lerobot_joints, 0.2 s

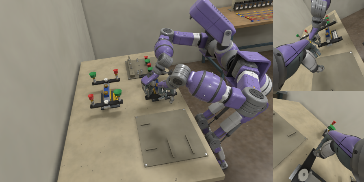R joints 134 16 -98 97 60 -73 78, 576 61 102, 7 1 -100, 98 17 7, 0, tips 16 37 125, 17 57 126, 6 44 65, -10 42 57. L joints 135 65 -82 94 119 -79 -35, 506 247 196, 0 0 -100, -38 93 0, 42, tips 15 -18 124, 24 -75 126, 6 -75 125, -10 -40 66. Torso joints 345. Base. Camera 706 982 825, -5 -80 -60, -99 13 -9
{"right_j1.pos": 134.3, "right_j2.pos": 16.0, "right_j3.pos": -98.1, "right_j4.pos": 97.2, "right_j5.pos": 60.4, "right_j6.pos": -72.6, "right_j7.pos": 78.4, "right_grip.pos": 0, "right_thumb_x.pos": 15.7, "right_thumb_y.pos": 36.7, "right_thumb_z.pos": 125.2, "right_index_x.pos": 16.6, "right_index_y.pos": 56.8, "right_index_z.pos": 126.0, "right_middle_x.pos": 6.4, "right_middle_y.pos": 44.1, "right_middle_z.pos": 64.5, "right_ring_x.pos": -10.0, "right_ring_y.pos": 42.4, "right_ring_z.pos": 56.8, "left_j1.pos": 135.3, "left_j2.pos": 65.0, "left_j3.pos": -81.9, "left_j4.pos": 94.3, "left_j5.pos": 118.7, "left_j6.pos": -79.1, "left_j7.pos": -35.3, "left_grip.pos": 44, "left_thumb_x.pos": 15.2, "left_thumb_y.pos": -18.4, "left_thumb_z.pos": 124.4, "left_index_x.pos": 24.2, "left_index_y.pos": -75.3, "left_index_z.pos": 125.6, "left_middle_x.pos": 6.2, "left_middle_y.pos": -75.1, "left_middle_z.pos": 125.3, "left_ring_x.pos": -9.9, "left_ring_y.pos": -40.1, "left_ring_z.pos": 65.7, "t1.pos": 345.2, "forward.pos": 0.0, "left.pos": 0.0, "turn_left.pos": 0.0}

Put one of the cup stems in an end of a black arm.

{"right_j1.pos": 134.1, "right_j2.pos": 15.9, "right_j3.pos": -98.1, "right_j4.pos": 97.2, "right_j5.pos": 60.1, "right_j6.pos": -72.5, "right_j7.pos": 78.5, "right_grip.pos": 0, "right_thumb_x.pos": 16.2, "right_thumb_y.pos": 45.4, "right_thumb_z.pos": 122.8, "right_index_x.pos": 17.7, "right_index_y.pos": 48.5, "right_index_z.pos": 123.2, "right_middle_x.pos": 6.3, "right_middle_y.pos": 44.1, "right_middle_z.pos": 65.3, "right_ring_x.pos": -10.0, "right_ring_y.pos": 42.4, "right_ring_z.pos": 56.7, "left_j1.pos": 135.3, "left_j2.pos": 65.0, "left_j3.pos": -81.9, "left_j4.pos": 94.4, "left_j5.pos": 118.7, "left_j6.pos": -79.1, "left_j7.pos": -35.3, "left_grip.pos": 43, "left_thumb_x.pos": 15.1, "left_thumb_y.pos": -18.6, "left_thumb_z.pos": 124.3, "left_index_x.pos": 24.2, "left_index_y.pos": -75.2, "left_index_z.pos": 125.6, "left_middle_x.pos": 6.1, "left_middle_y.pos": -74.9, "left_middle_z.pos": 125.4, "left_ring_x.pos": -9.9, "left_ring_y.pos": -39.9, "left_ring_z.pos": 65.7, "t1.pos": 345.2, "forward.pos": -0.2, "left.pos": 0.1, "turn_left.pos": 0.0}
